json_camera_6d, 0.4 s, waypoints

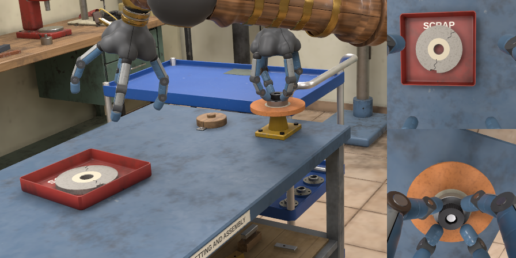R 228 -100 1757, 8 95 31, 43 25 -87, 43, tips 0 -30 179, 32 0 180, 0 32 179, -32 0 180. L -173 -78 1473, -25 86 45, -6 -48 88, 169, tips 0 94 179, 95 0 179, 0 -94 179, -94 0 179. Camera 585, -8 -95 -31
{"right": {"position": [0.228, -0.100, 1.757], "rotation": [0.898, -0.200, 0.393, 0.434, 0.248, -0.866], "gripper": 0.043, "thumb": [0.000, -0.030, 0.179], "index": [0.032, 0.000, 0.180], "middle": [0.000, 0.032, 0.179], "ring": [-0.032, 0.000, 0.180]}, "left": {"position": [-0.173, -0.078, 1.473], "rotation": [-0.967, -0.189, -0.173, -0.064, -0.477, 0.877], "gripper": 0.169, "thumb": [0.000, 0.094, 0.179], "index": [0.095, 0.000, 0.179], "middle": [0.000, -0.094, 0.179], "ring": [-0.094, 0.000, 0.179]}}

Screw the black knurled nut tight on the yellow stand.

{"right": {"position": [0.228, -0.100, 1.757], "rotation": [0.855, -0.223, 0.469, 0.513, 0.228, -0.827], "gripper": 0.037, "thumb": [0.000, -0.031, 0.179], "index": [0.031, 0.000, 0.179], "middle": [0.000, 0.030, 0.179], "ring": [-0.030, 0.000, 0.179]}, "left": {"position": [-0.173, -0.077, 1.474], "rotation": [-0.969, -0.181, -0.170, -0.066, -0.471, 0.880], "gripper": 0.170, "thumb": [0.000, 0.095, 0.179], "index": [0.095, 0.000, 0.179], "middle": [0.000, -0.095, 0.179], "ring": [-0.095, 0.000, 0.180]}}
